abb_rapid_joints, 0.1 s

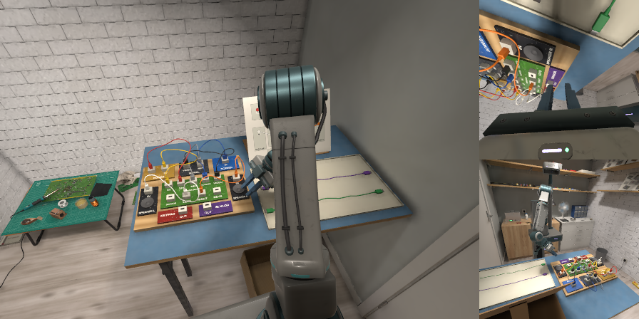R joints 8 37 -18 112 53 63 9, 501 -45 919, 3 61 -79, -94 -24 -23, 23. Torso joints 533. Base. Head -16 43. Camera 3 127 1550, 70 -20 -68, -28 -96 0
MoveAbsJ [8.3,36.8,-18.1,112.2,53.1,63.2,8.6], vmax, fine, tool0;
g_MoveTo 22.9;
Set_torso [533.3];
Set_base [0.0,0.0,0.0];
Set_head [-16.1,42.8];

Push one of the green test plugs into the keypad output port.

MoveAbsJ [14.9,41.5,-18.7,109.7,53.8,70.2,9.5], vmax, fine, tool0;
Set_base [-0.1,0.0,0.0];
